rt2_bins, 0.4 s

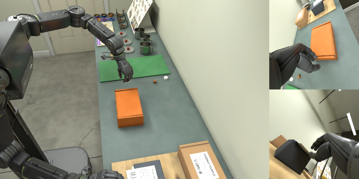R 469 -411 88, 92 -23 -32, 34 1 94, 11, tips 13 30 103, 17 52 104, 3 56 104, -10 55 102, -23 57 92. L 536 123 136, -11 17 -98, -55 81 20, 19, tips 13 -23 105, 18 -55 105, 3 -56 105, -10 -56 102, -23 -58 92. Base. Camera 488 -756 889, 9 72 -69, 99 -14 -2

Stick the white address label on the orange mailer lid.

0 128 128 128 128 128 128 203 128 123 129 128 130 129 128 128 129 128 128 128 128 128 128 128 127 128 128 128 128 194 128 128 128 128 128 128 128 128 128 128 128 128 128 128 128 128 128 128
